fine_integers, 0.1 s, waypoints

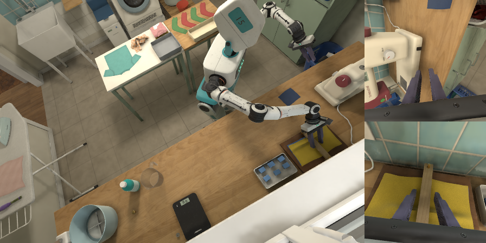R 723 -282 60, 51 -39 -76, -61 -80 1, 48. L 555 267 135, 69 -15 -71, -69 16 -71, 20. Base. Camera 301 -812 1230, -32 28 -90, 89 42 -18
72267,-28199,6042,26138,-8773,9514,4769,55529,26701,13506,-15779,19731,-8165,2020,0,0,0

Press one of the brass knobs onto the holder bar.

71066,-27264,8322,26188,-8867,9507,4769,55525,26700,13510,-15719,19619,-8282,2020,0,-4,-3
